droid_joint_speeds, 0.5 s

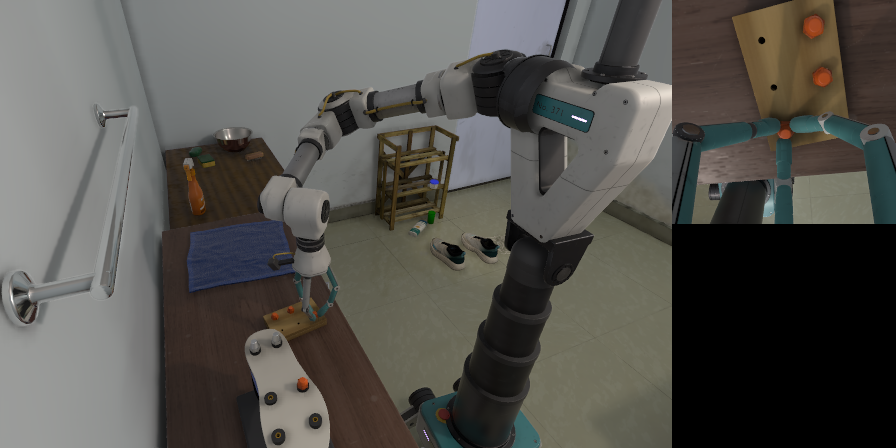R joints 68 47 -90 101 -109 77 -3, 450 -160 32, 0 1 -100, -51 -86 0, 11, tips 0 -11 198, 11 7 199, -10 6 199. Torso joints 435. Base. Camera 584 476 701, -24 -81 -54, -96 29 0

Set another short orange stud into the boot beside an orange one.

[0.08, 0.03, 0.04, 0.08, 0.07, 0.09, 0.02, 1.00, 0.000, 0.000, 0.000, 0.000, 0.000, 0.000, 0.000, 0.000, 0.000, 0.000, 0.000, 0.000, 0.000]
